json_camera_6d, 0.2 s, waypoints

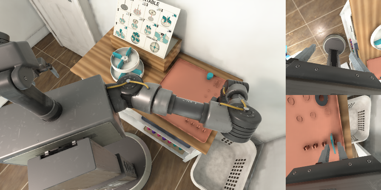R 414 103 988, 6 45 89, 82 49 -30, 26. L -488 -80 850, 6 45 89, 93 -34 11, 110. Base. Camera 1003, -6 -45 -89
{"right": {"position": [0.414, 0.103, 0.988], "rotation": [0.570, -0.749, 0.338, 0.819, 0.487, -0.303], "gripper": 0.026}, "left": {"position": [-0.488, -0.080, 0.850], "rotation": [-0.353, -0.825, 0.442, 0.934, -0.341, 0.110], "gripper": 0.110}, "base": [0.000, 0.000, 0.000]}

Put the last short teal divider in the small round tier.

{"right": {"position": [0.414, 0.107, 0.995], "rotation": [0.570, -0.750, 0.336, 0.819, 0.487, -0.303], "gripper": 0.026}, "left": {"position": [-0.488, -0.080, 0.850], "rotation": [-0.353, -0.825, 0.442, 0.934, -0.341, 0.110], "gripper": 0.110}, "base": [0.000, 0.000, 0.000]}
